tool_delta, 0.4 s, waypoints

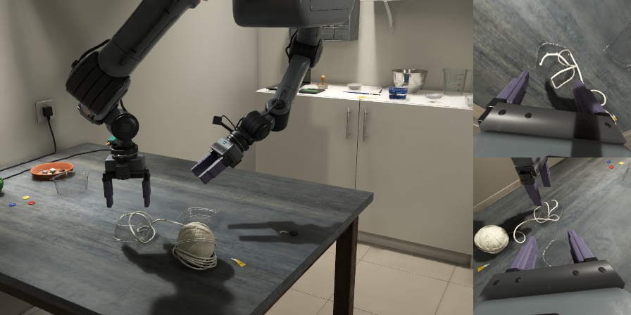R -107 452 1347, -76 57 -32, -39 0 92, 60. L -292 491 1250, -1 100 3, 100 1 1, 86. Base. Camera 592, 0 29 96, 100 2 0

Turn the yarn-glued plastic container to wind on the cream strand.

R500499500 L471511512506515478461 B500500500
